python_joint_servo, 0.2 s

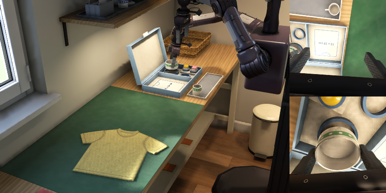R joints 105 30 -123 57 -62 25 93, 671 -277 76, 18 10 -98, -50 87 0, 84. L joints 147 -10 -131 66 -75 71 153, 503 -18 347, 0 0 -100, 0 100 0, 110. Torso joints 647. Base. Camera -147 1720 954, 40 -79 -46, -90 -44 -2
right.servo_j([1.837, 0.517, -2.154, 0.999, -1.084, 0.431, 1.617])
right.gripper.move(0.084)
left.servo_j([2.572, -0.169, -2.294, 1.151, -1.305, 1.241, 2.665])
left.gripper.move(0.110)
torso.move(0.647)
base.move(0.000, 0.000, 0.000)

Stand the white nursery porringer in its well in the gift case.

right.servo_j([1.826, 0.521, -2.150, 1.005, -1.076, 0.421, 1.621])
right.gripper.move(0.080)
